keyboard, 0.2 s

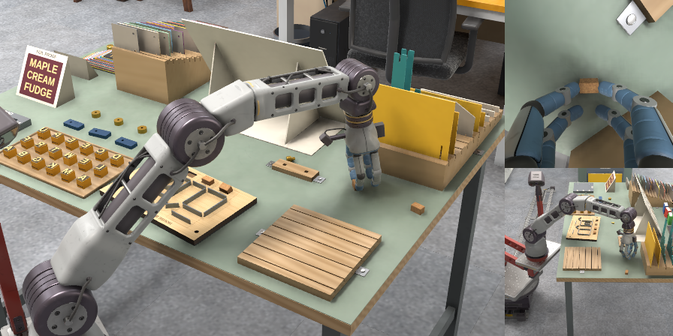R 233 895 1392, 13 99 1, -14 1 99, 23, tips 18 -19 147, 18 20 147, -18 17 147, -18 -16 147. Base. Camera 1758, -1 53 85, 100 3 0

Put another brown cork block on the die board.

> thumb 0 -5 0 index 0 4 -1 middle 0 -3 0 ring 0 3 0
